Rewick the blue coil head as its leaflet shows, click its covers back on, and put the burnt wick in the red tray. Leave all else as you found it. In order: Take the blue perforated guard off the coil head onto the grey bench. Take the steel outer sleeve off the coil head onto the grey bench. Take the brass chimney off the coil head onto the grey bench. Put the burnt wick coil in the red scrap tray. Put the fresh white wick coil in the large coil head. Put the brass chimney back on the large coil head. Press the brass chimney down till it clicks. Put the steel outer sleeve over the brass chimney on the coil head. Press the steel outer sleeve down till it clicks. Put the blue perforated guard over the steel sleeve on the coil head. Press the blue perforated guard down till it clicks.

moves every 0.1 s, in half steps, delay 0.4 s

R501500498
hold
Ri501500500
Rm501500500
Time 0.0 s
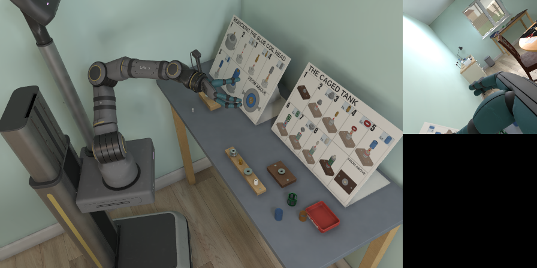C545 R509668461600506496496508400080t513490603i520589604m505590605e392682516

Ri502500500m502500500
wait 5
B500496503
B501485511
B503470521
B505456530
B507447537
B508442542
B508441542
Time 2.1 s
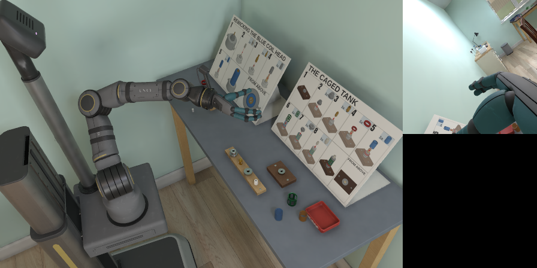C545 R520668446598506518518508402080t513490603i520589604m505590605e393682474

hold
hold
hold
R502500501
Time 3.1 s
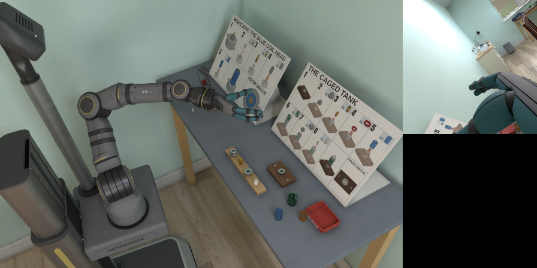C545 R519668447598506520520508402080t513490603i520589604m505590605e392681472

R492486583497448513500e480444416
R487484589491446511500e485446408
R480480591482444508500e492450403
R475480590472442505500e500456402
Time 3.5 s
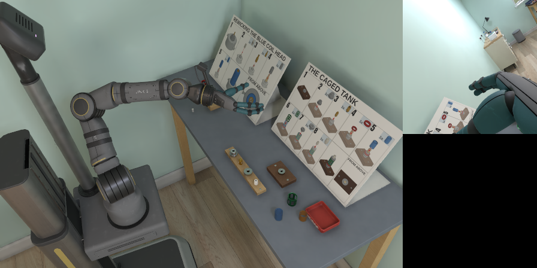C545 R519667456592511538536513408080t513490603i520589604m505590605e389674464

R472484590463440503500e512460404
R472492590456440499500
R473506593450438496500
R476520595447436494500
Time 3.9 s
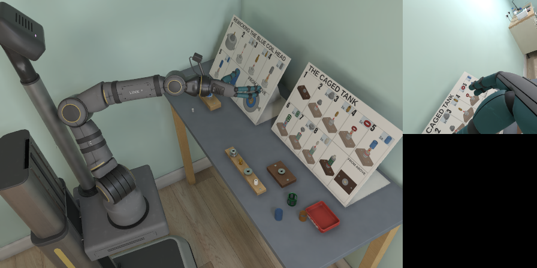C545 R515665473575520564563510423080t513490603i520589604m505590605e387665448

R476536601444436491500
R476552607441434489500
R473568611441434486500
R467580614441434483500
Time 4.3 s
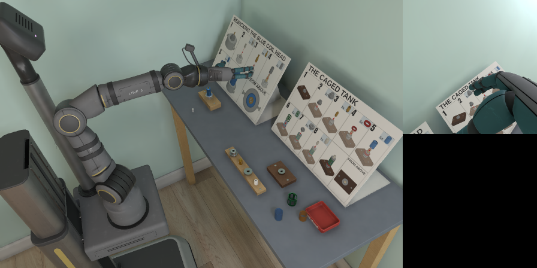C545 R509664489549538578586492450080t513490603i520589604m505590605e392660433

R459588615442434479500
R451592614443434474500
R447596607444436473500
R443596602448438471500e551510539
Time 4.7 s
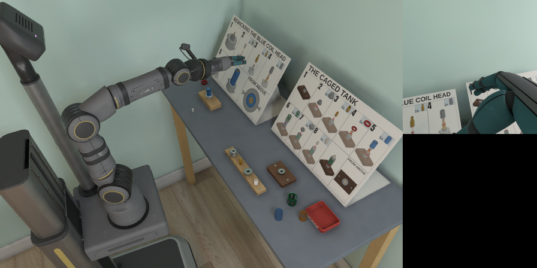C545 R503675507523563574596475492080t513490603i520589604m505590605e405658428

R440592594453442472500e537512546
R437588585457446470500e528512550
R436582577460448470500e519512548
R446566559468458475500e513512540
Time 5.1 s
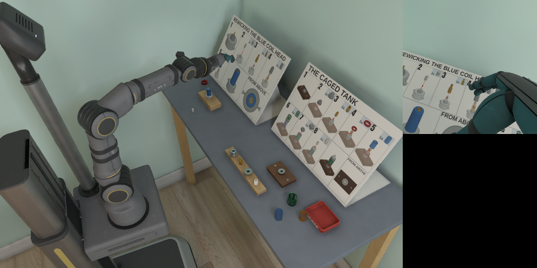C545 R494692526509583555586466539080t513490603i520589604m505590605e416658432

R454552547475464481500e507510535
R463540534481472486500
R475526523486482488500
R485514511492490493500
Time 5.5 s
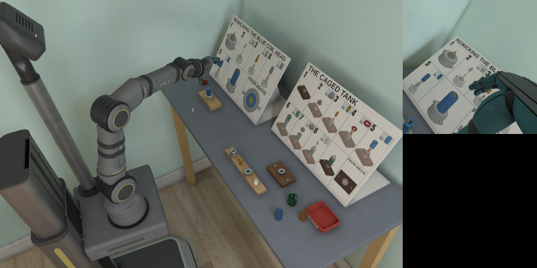C545 R484707539510593535562466571080t513490603i520589604m505590605e419660440

R495506503
hold
hold
hold
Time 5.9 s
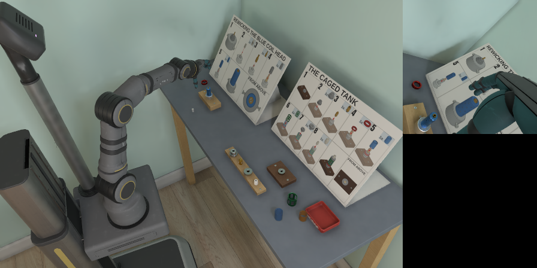C545 R477714545514595526547470583080t513490603i520589604m505590605e420662444

hold
hold
R503498497
hold
hold
R501498498
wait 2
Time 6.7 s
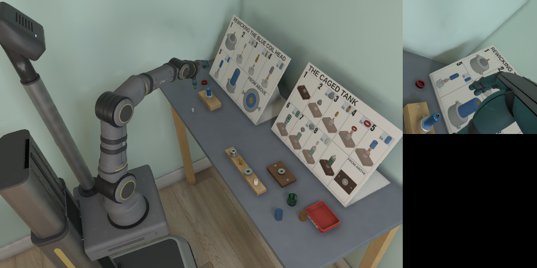C545 R477714545515596526546471584080t513490603i520589604m505590605e420662444

R505508504497500503500t500505501i500492501m500494500
R508520509493500505500t500511501i500486501m500489500
R514538520489500506500t500512501i500487501m500488500
R516552527485502508500t500512500i500489500m500488500
R519560533484502510500t500511500i500489500m500488500
R519558530484502510500t500512500i500490500m500488500
